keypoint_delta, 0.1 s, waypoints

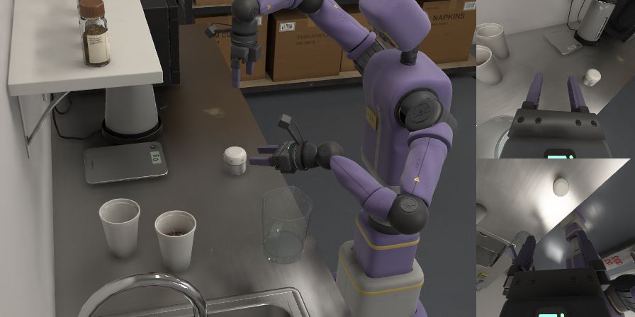R 30 796 1532, 0 100 0, 43 0 90, 68. L 70 905 1339, -87 29 41, 42 -2 91, 41. Camera 1106, 1 56 83, 100 -2 0

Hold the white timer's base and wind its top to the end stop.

R497531506484501510518501489 L495517550514501526489500478
